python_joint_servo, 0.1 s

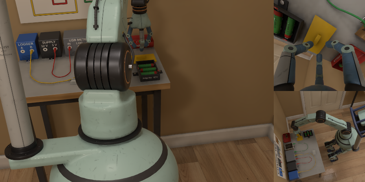R joints 17 37 82 4 52 -19, 529 -168 65, -1 0 -100, 100 0 -1, 37, tips 0 -26 147, 23 13 147, -23 13 146. Torso joints 191. Base. Camera -715 4 633, 84 -10 -54, -14 -99 -3
arm.servo_j([0.295, 0.646, 1.423, 0.064, 0.905, -0.332])
arm.gripper.move(0.037)
arm.move_thumb(0.000, -0.026, 0.147)
arm.move_index(0.023, 0.013, 0.147)
arm.move_middle(-0.023, 0.013, 0.146)
torso.move(0.191)
base.move(0.000, 0.000, 0.000)

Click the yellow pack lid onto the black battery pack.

arm.servo_j([0.296, 0.647, 1.437, 0.070, 0.887, -0.333])
arm.gripper.move(0.028)
arm.move_thumb(0.000, -0.021, 0.147)
arm.move_index(0.019, 0.010, 0.147)
arm.move_middle(-0.019, 0.011, 0.146)
